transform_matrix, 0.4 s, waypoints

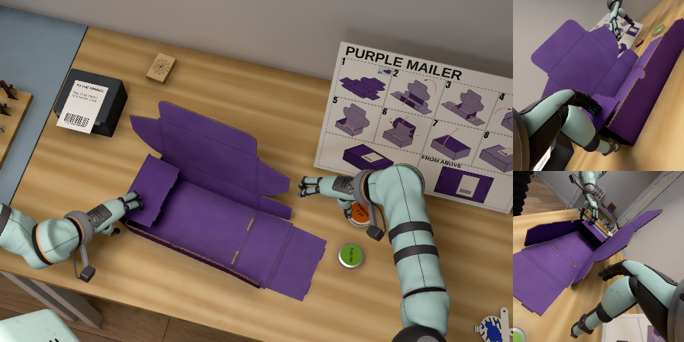R 569 -257 114, -2 11 -99, 20 97 11, 81, tips 13 -10 103, 17 89 104, 4 90 105. L 452 117 81, 26 -14 -95, -83 48 -30, 55, tips 13 -5 105, 18 -73 105, 4 -72 105. Base. Camera 92 -256 1346, 38 11 -92, 25 -97 -1
right matrix: -0.980 0.199 -0.025 0.569 0.195 0.974 0.114 -0.257 0.047 0.107 -0.993 0.114; gripper: 0.081; thumb: 0.013 -0.010 0.103; index: 0.017 0.089 0.104; middle: 0.004 0.090 0.105
left matrix: -0.494 -0.828 0.264 0.452 -0.869 0.475 -0.136 0.117 -0.013 -0.297 -0.955 0.081; gripper: 0.055; thumb: 0.013 -0.005 0.105; index: 0.018 -0.073 0.105; middle: 0.004 -0.072 0.105
base: 0.000 0.000 0.000

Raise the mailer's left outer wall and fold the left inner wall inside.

right matrix: -0.981 0.191 0.014 0.496 0.192 0.977 0.096 -0.239 0.005 0.097 -0.995 0.121; middle: 0.003 0.090 0.105
left matrix: -0.734 -0.650 0.196 0.457 -0.679 0.703 -0.210 0.126 -0.001 -0.287 -0.958 0.076; gripper: 0.054; middle: 0.004 -0.071 0.106
